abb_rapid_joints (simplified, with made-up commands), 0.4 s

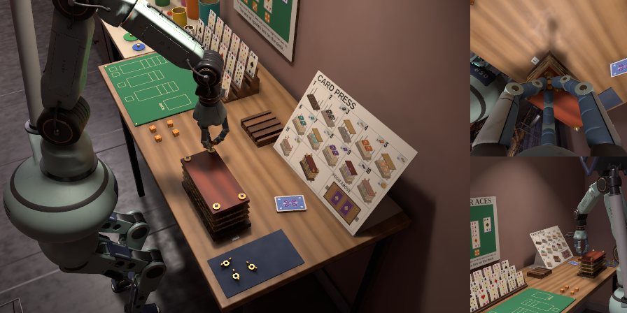R joints 29 4 117 6 51 44, 328 -184 164, -2 0 -100, 24 -97 -1, 10, tips 0 -11 147, 12 7 146, -13 7 147. Torso joints 228. Base. Camera -50 -1092 1079, 32 63 -71, 89 -45 0
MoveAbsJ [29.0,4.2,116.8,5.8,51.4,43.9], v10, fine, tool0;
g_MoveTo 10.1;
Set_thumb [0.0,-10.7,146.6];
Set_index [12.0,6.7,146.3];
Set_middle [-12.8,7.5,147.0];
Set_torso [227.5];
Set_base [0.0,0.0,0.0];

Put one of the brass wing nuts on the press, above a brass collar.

MoveAbsJ [28.5,5.8,117.9,5.6,48.9,44.4], v50, fine, tool0;
g_MoveTo 0.0;
Set_thumb [0.0,-1.9,142.5];
Set_index [0.0,1.4,140.2];
Set_middle [-0.1,0.0,140.0];
